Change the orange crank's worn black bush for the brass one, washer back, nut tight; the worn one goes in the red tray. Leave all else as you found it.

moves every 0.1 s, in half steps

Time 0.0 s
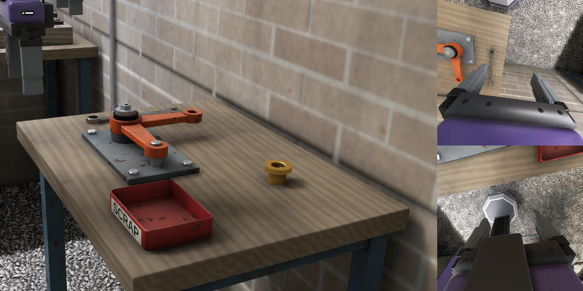C521 R429571479500600500549500413094e418517396 L422558587500600500451500587094e341495567

hold
B505500499
B517500496
B533500492
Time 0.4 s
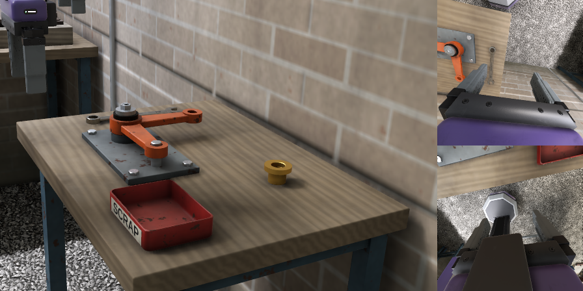C521 R431570480501600500548500412094e420517397 L425557587501600500452500588094e343495568

B547499488
B556499485
B558499486
B552499489
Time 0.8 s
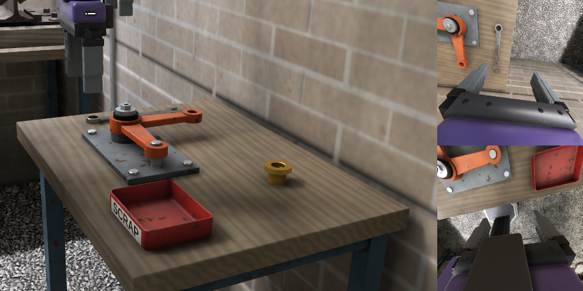C521 R453571487500600500545500410094e436517403 L451559595500600500455500590094e365495578

B541500491
B525500494
hold
hold
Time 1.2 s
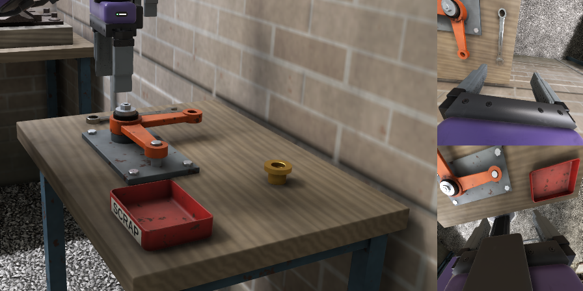C521 R461571489500600500543500410094e445517407 L460559597500600500457500590094e378495582

hold
hold
hold
hold
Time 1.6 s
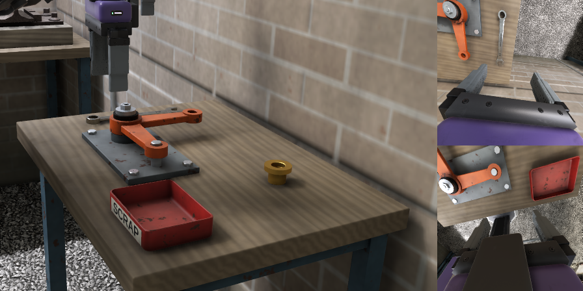C521 R460571489500600500543500410094e444517406 L460559597500600500457500590094e377495582

hold
hold
hold
hold
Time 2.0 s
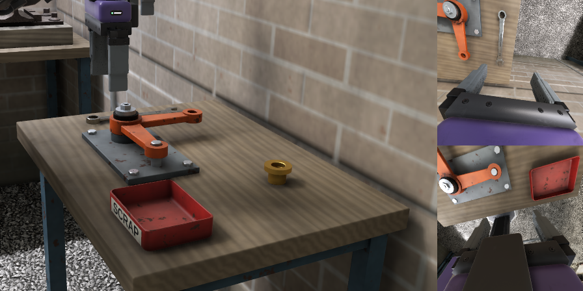C521 R460571489500600500543500410094e444517406 L459558597500600500457500590094e377495582

hold
L500510477500522500460
L496522450500548500460
L493536417500578500460
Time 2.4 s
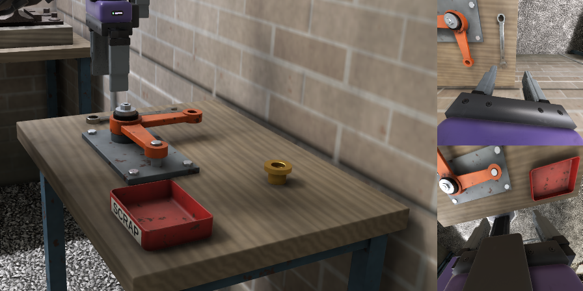C521 R460571489500600500543500410094e444517406 L459561592500600500473500596045e377495582

L492544400500596500478
L492550389500606500500
L492552387500608500500e511510512
L493552385500608500500
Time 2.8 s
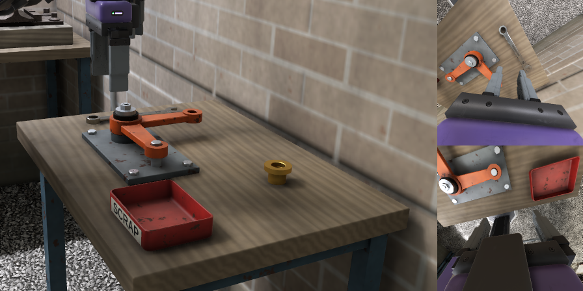C521 R460571489500600500543500410094e444517406 L458569573500600501535499594033e377495583

L492550387498610499500
L492552387497610501500
L492554389497610501500
L493558392500606500500e546534501
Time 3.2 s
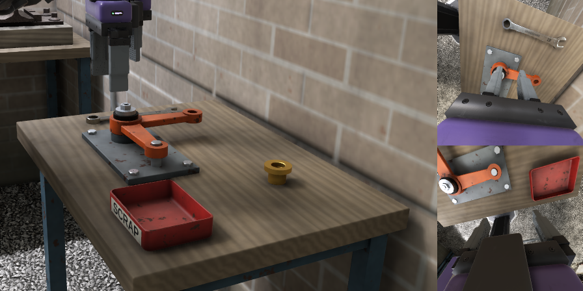C521 R460571489500600500543500410094e444517406 L457579553500600500586500552033e382499584

L493562403500602500500
L494562426500588500500
L497554454498568499500
L499536478498540499500
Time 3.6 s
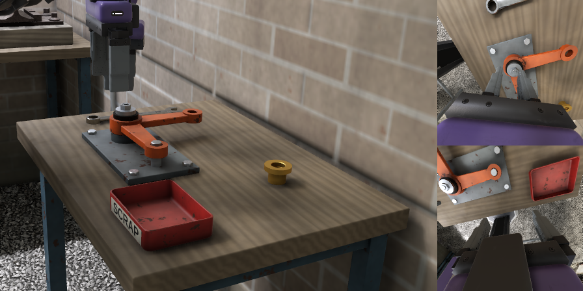C521 R460571489500600500543500410094e444517406 L456589540500600501600500503033e390505584

hold
L499504497
hold
hold
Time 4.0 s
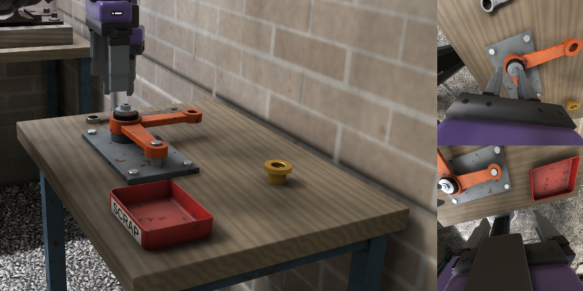C521 R460571489500600500543500410094e444517406 L456590540500600500600500499033e391506584

L512512496
L523526493
L523538493
L514538496
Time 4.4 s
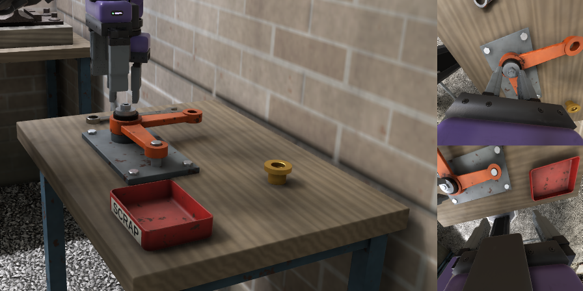C521 R460571489500600500543500410094e444517406 L459595539500600500600500499033e394509583

L504526499
hold
hold
L500500500
hold
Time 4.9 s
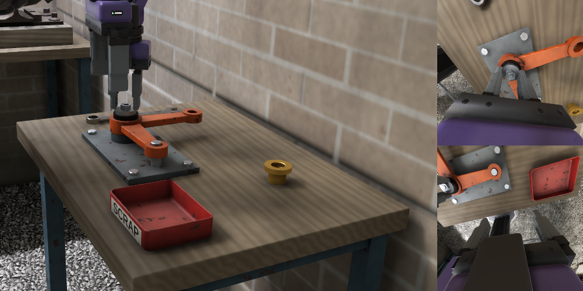C521 R460571489500600500543500410094e444517406 L459597539500600500600500499033e395510582

L500500500500500500466
L500500500
hold
hold
L500500500500496500500
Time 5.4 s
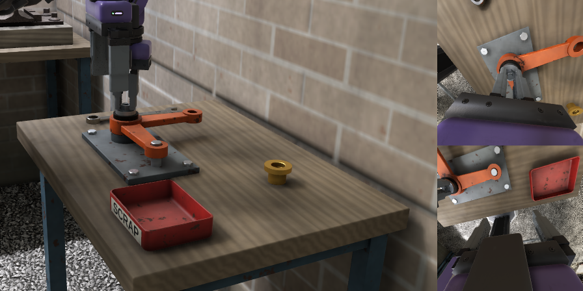C521 R460571489500600500543500410094e444517406 L459597539500600500600500499018e395510582

L500500500500482500500
L500500500500460500500
L500500500500424500500e492480474
L500500500500394500500
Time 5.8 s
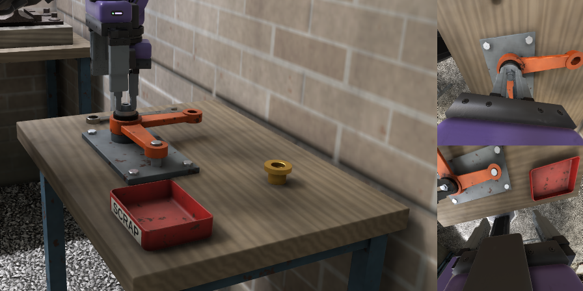C521 R460571489500600500543500410094e444517406 L460597539500600500596500528018e395508580

L500500500500372500500
L500500500500366500500
L500500500502364501500
L500500500502364501500e486474436
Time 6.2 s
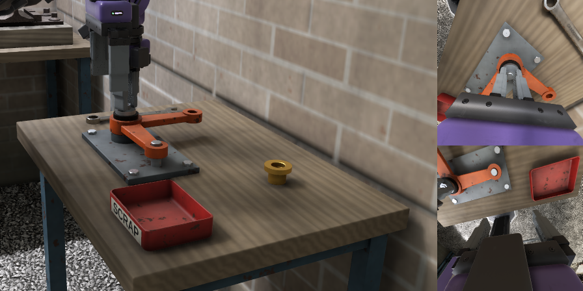C521 R460571489500600500543500410094e444517406 L460597539500600500546500589018e392502570

L500500500502364501500
L500500500502364501500
L500500500502366501500e492490457
L500500500502366501500e496496480
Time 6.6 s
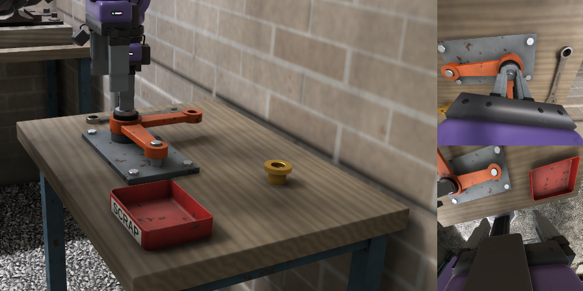C521 R460571489500600500543500410094e444517407 L460597539500600500466500594018e390499559

L500500500500366500500e499498497
L500500500500364500500e499498497
L500500500500364500500e499500497
L500500500500364500500e500500500
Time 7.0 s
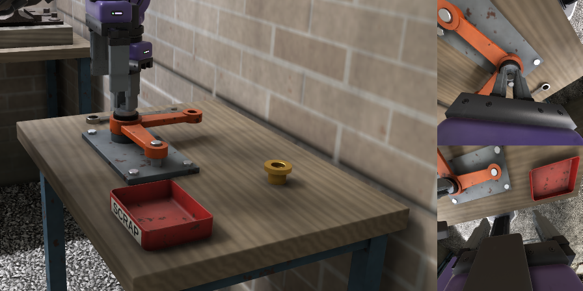C521 R460571489500600500543500410094e444517406 L460597539500600500408500539018e390499559

L500500500500364500500e500500506
L500500500500364500500e499498496
L500500500500364500500e496496475
L500500500500370500500e495496471
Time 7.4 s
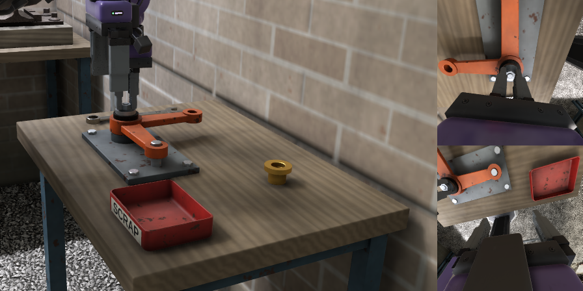C521 R460571489500600500543500410094e444517406 L459597539500600500409500458018e390499558

L500500500500408500500
hold
hold
hold
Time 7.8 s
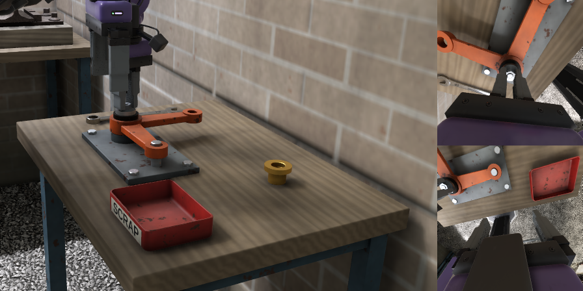C521 R460571489500600500543500410094e444517406 L459597539500600500426500433018e389498555

hold
L500500500502518501511
L500500500502540501500
L500500500500580500500e508508543
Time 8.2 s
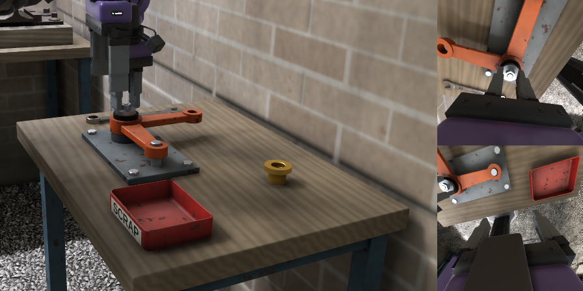C521 R460571489500600500543500410094e444517406 L459597539500600500417500444029e390498555

L500500500500614500500
L499500502500638500500
L499500502500646500500e514522575
L499500502500648500500
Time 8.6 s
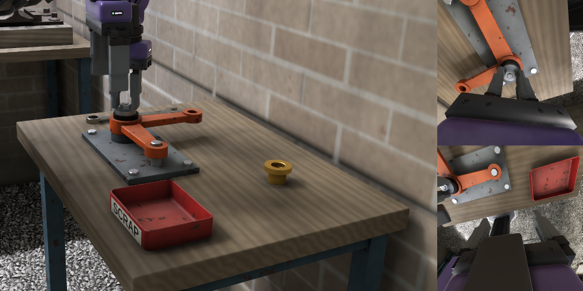C521 R460571489500600500543500410094e444518406 L459597539500600500403500523029e392501566

L500500500500646500500
L500500500500646500500e516538569
L500500500499646502500
L500500500499648502500
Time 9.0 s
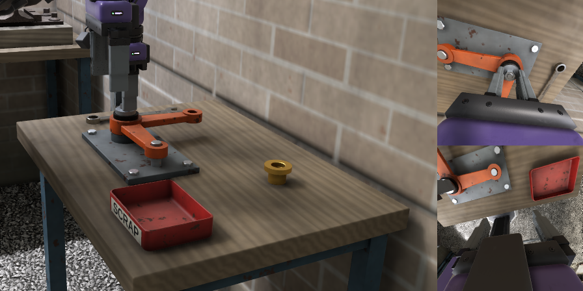C521 R460571489500600500543500410094e444517406 L459597539500600500457500590029e394507579

L500500500500648500500e515550556
L500500500500648500500
L500500500500646500500e514556551
L500500500500646500500
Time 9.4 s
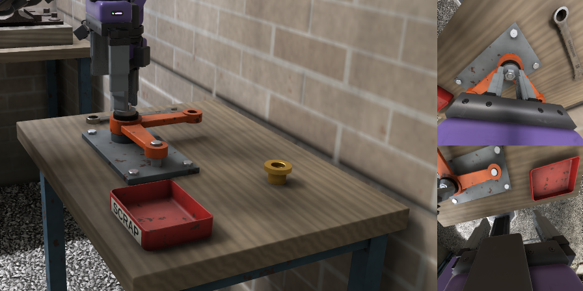C521 R460571489500600500543500410094e444518406 L459597539500600500544500590029e397516588

L500500500500646500500e512556540
L500500500500648500500
L500500500500648500500e510558531
L500500500500646500500
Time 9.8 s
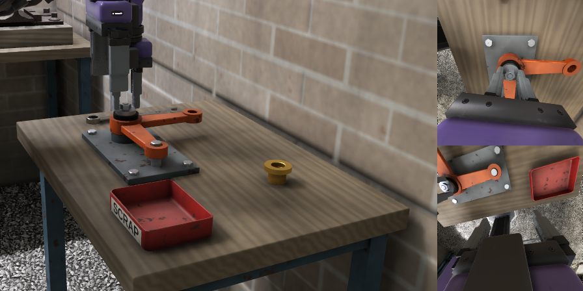C521 R460571489500600500543500410094e444518406 L460597539500600500598500522029e399525594

L498500499500646500500e510560525
L498500499500646500500
L500500500500648500500e509560518
L500500500500648500500
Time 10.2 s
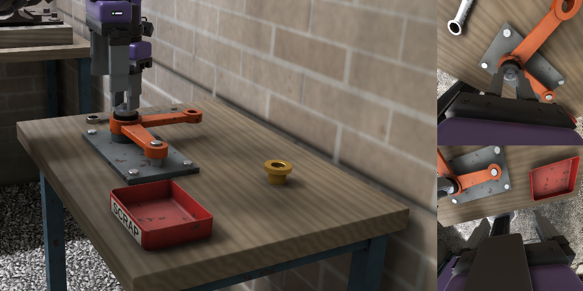C521 R460571489500600500543500410094e444518406 L459597539500600500578500438029e400535598

L500500500500648500500e509560510
L500500500500646500500
L500502500500646500500e506560506
L500500500500646500500
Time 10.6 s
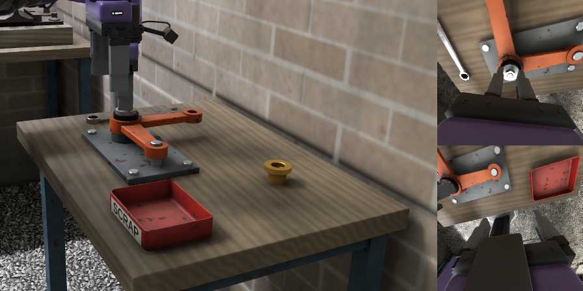C521 R460571489500600500543500410094e444517406 L459597539500600500501500400029e402545600

L500500500500648500500e507558498
L500500500500648500500
L500502500500648500500e504558495
L500500500500648500500
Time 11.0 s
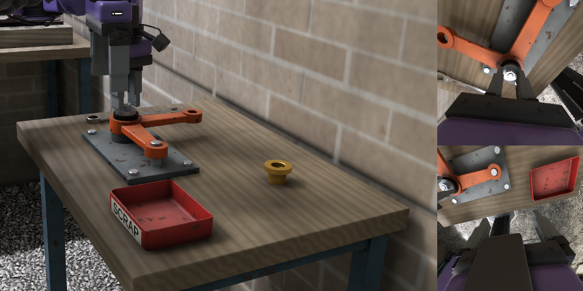C521 R460571489500600500543500410094e444517406 L460597539500600500422500437029e403555599

L498500499500646500500e504556489
L498500499500634500500e503558486
L498500499499622502500e505592466
L500500500500598500500
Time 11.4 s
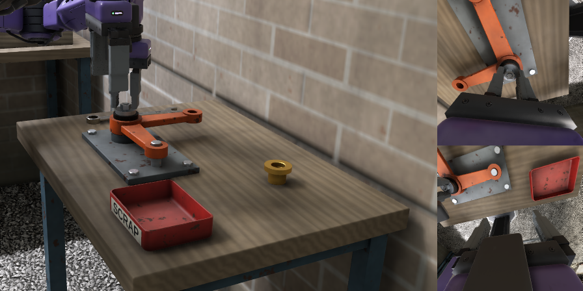C521 R460571489500600500543500410094e444517406 L459597539500600500401500513029e403566597

L502502501500562500500
hold
hold
hold
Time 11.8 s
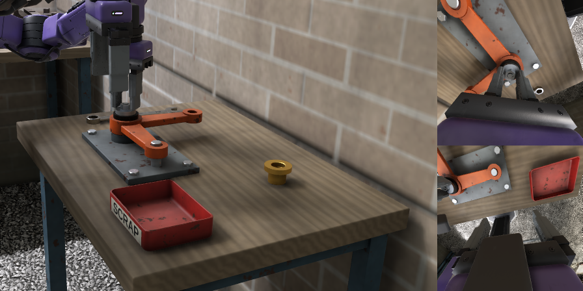C521 R460571489500600500543500410094e444518406 L459597539500600500405500532029e404575592

L499500497500482500471e501500498
L499500497500458500500
L499500497500418500500
L499500497500384500500e499462521
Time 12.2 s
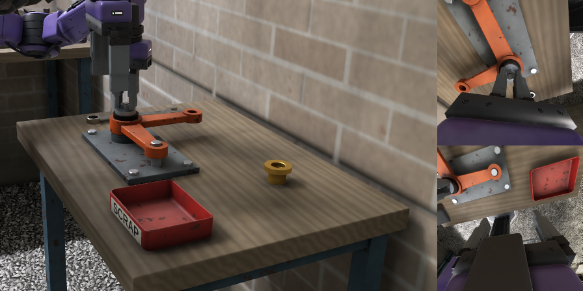C521 R460571489500600500543500410094e445517406 L459597539500600500400500502018e404574593

L499500497500362500500
L499500497500354500500e498448523
L499500497500352500500
L501500498500352500500e499444516
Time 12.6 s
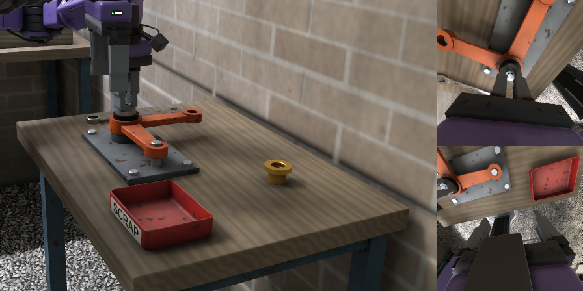C521 R460571489500600500543500410094e445517406 L459597539500600500435500424018e403565597

L501500498500352500500e497448514
L501500498500352500500
Re498498499 L501500498500352500500e495444509
L501500498500352500500
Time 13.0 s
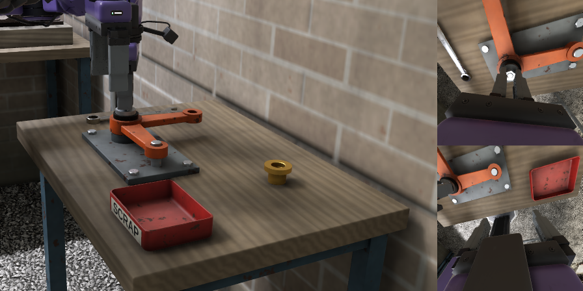C521 R460571489500600500543500410094e445517406 L459597539500600500507500400018e403555599

L501500498500352500500e494446504
L500500500500352500500
L500500500500352500500e494450500
L500500500500352500500
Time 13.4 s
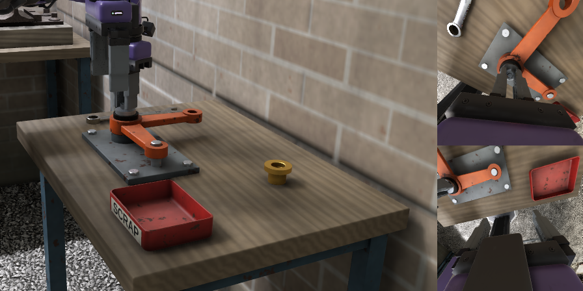C521 R460571489500600500543500410094e444517406 L459597539500600500589500453018e402545600

L500500500500352500500e494448494
L500500500500352500500
L500500500500354500500e491448490
L500500500500354500500
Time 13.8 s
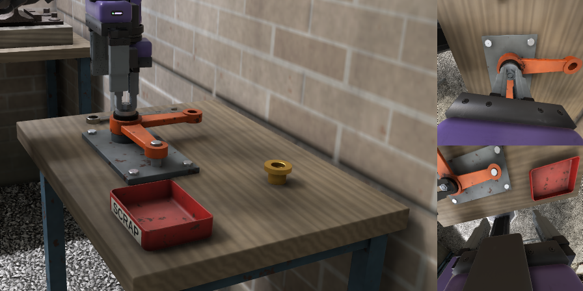C521 R460571489500600500543500410094e444517406 L460597539500600500592500540018e401535598

L498500499500354500500e491448482
L498500499500352500500
L498500499500352500500e490446475
L498500499500352500500
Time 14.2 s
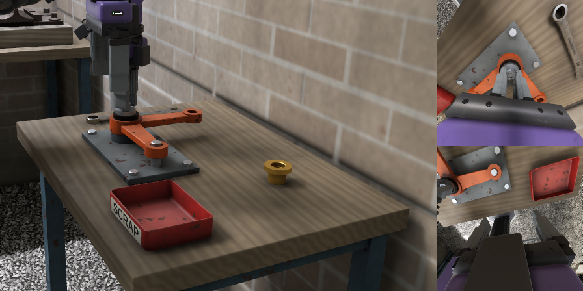C521 R460571489500600500543500410094e444517406 L460597539500600500526500597018e399525594

L498500499500354500500e490448469
L498500499499354502500
L498500499500352500500e488450460
L498500499500352500500
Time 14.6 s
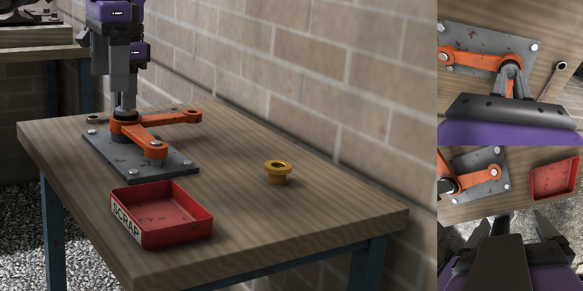C521 R460571489500600500543500410094e444517407 L460597539500600500441500580018e397516588

L499500497500352500500e487452451
L499500497500354500500
L499500497500354500500e486456442
L497500497500354500500e484452425
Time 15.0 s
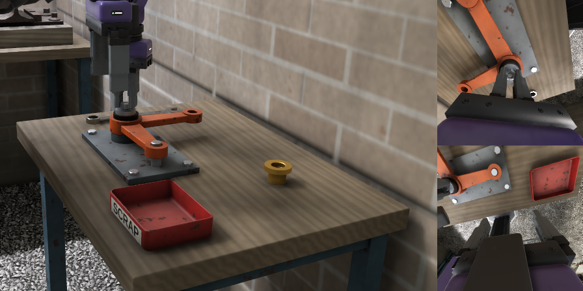C521 R460571489500600500543500410094e444517407 L459596539500600500400500504018e394507579

L499500497500352500500e478448397
L499500497500360500500
L501500498500402500500
hold
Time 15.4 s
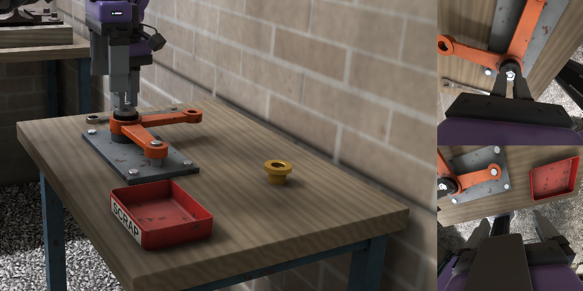C521 R460571489500600500543500410094e444517407 L459596539500600500424500435018e391500563

L501500498500486500500
hold
hold
L501500498500520500511
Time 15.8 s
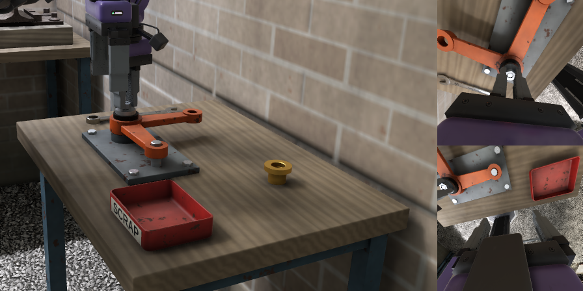C521 R460571489500600500543500410094e444517406 L459596539500600500426500433019e391499562

L501500498500542500500
L500500500500582500500
L499500502500616500500e511520555
L497500501500638500500
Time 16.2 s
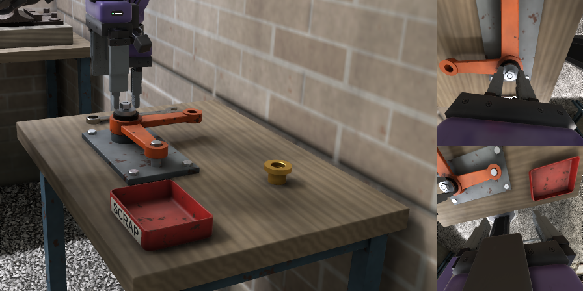C521 R460571489500600500543500410094e444517406 L459596539500600500402500479029e392501567

L499500502500646500500e516536571
L500500500500646500500
L500500500500646500500e517544567
L500500500500646500500
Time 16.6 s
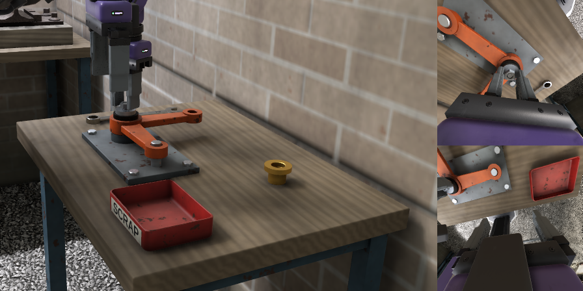C521 R460571489500600500543500410094e444517406 L459596539500600500422500562029e394507579

L500500500500648500500e516550558
L500500500500648500500
L500500500500648500500e515556548
L500500500500646500500
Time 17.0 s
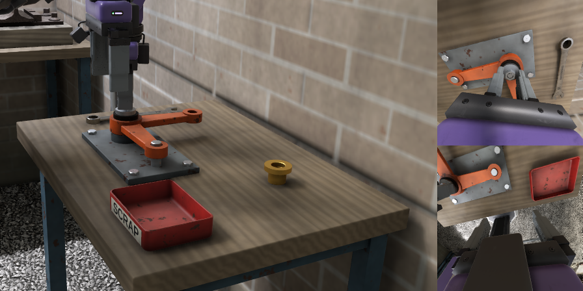C521 R460571489500600500543500410094e444517406 L459596539500600500500500600029e397516588

L500500500500646500500e514558539
L500500500500646500500
L500502500500648500500e513560530
L500500500500648500500
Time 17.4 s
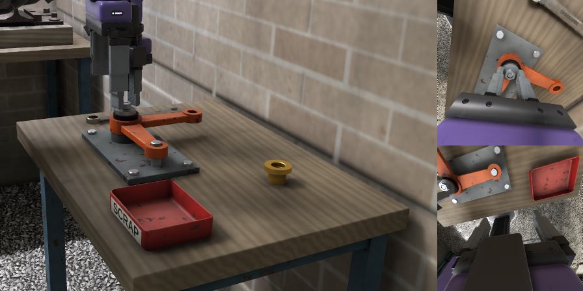C521 R460571489500600500543500410094e444517406 L459596539500600500578500562029e399526595

L498500499500648500500e511560523
L500500500500646500500
L500502500500646500500e509560516
L500500500500646500500
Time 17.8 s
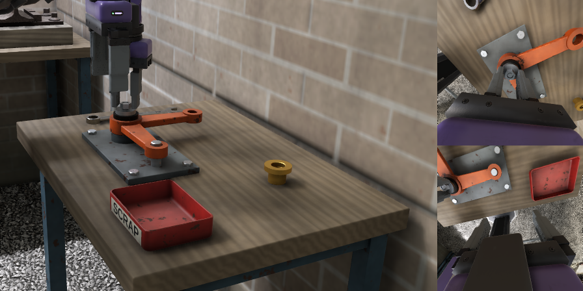C521 R460571489500600500543500410094e444517406 L459596539500600500598500478029e401536598

L500500500500648500500e506562513
L500500500500648500500
L500502500500648500500e507558505
L500500500500646500500e506558502
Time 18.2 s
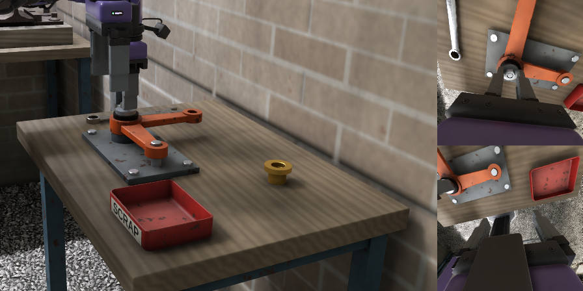C521 R460571489500600500543500410094e444517406 L459596539500600500544500410029e402546600

L498500499500648500500
L498500499500648500500e505556498
L498502499500648500500
L500500500498646499500e506558489
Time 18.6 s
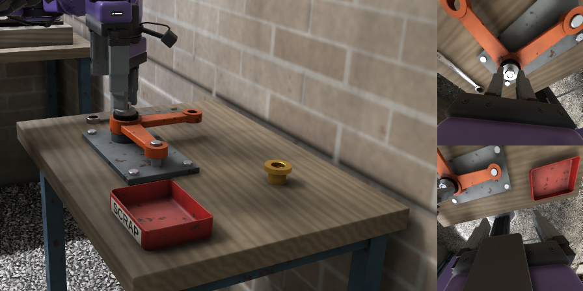C521 R460571489500600500543500410094e444518406 L459596539500600500457500410029e403555599

L500498500498646499500
L500500500500646500500e503560484
L500502500500646500500
L500502500500642500500
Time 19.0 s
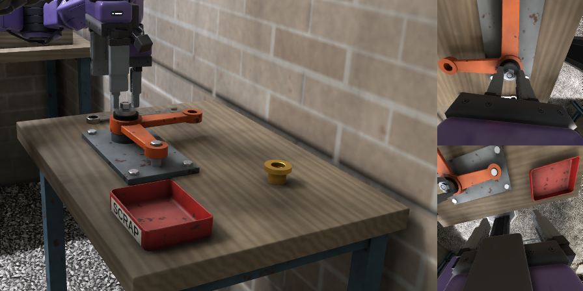C521 R460571489500600500543500410094e444517406 L459596539500600500403500477029e404565597

L500500500500634500500e502564471
L500500500500600500500
L500500500500554500500
L500500500500518500500
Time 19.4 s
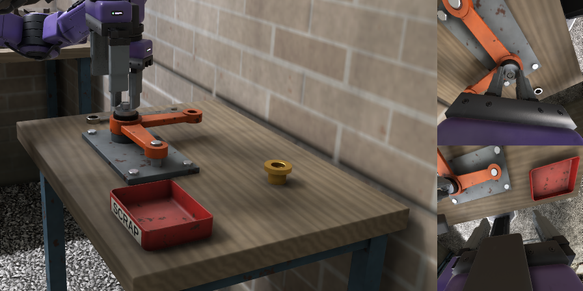C521 R460571489500600500543500410094e444517406 L459596539500600500405500531029e404574592

hold
hold
L500500500500482500471e501500498
L500500500500460500500
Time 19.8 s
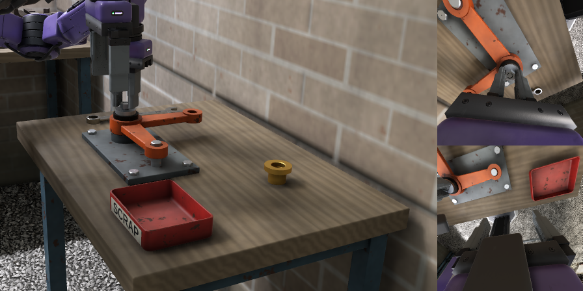C521 R460571489500600500543500410094e444517406 L459596539500600500404500527018e404575592

L500500500500418500500
L500500500500384500500e499462521
L500500500500362500500
L500500500502354501500e498446523
